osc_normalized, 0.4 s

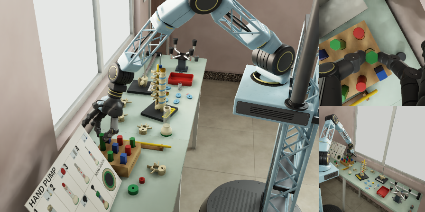R 685 414 934, 20 33 -92, 90 -44 4, 16, tips 0 -22 175, 30 99 175, 0 18 177, -30 109 170. Camera 52 1510 1815, 28 -81 -51, -94 -33 2

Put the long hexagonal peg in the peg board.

[0.002, -0.001, -0.191, 0.000, 0.000, 0.000, 0.98, 0.000, 0.000, 0.000, 0.000, 0.000, 0.000, 0.000, 0.000, 0.000, 0.000, 0.000, 0.000]
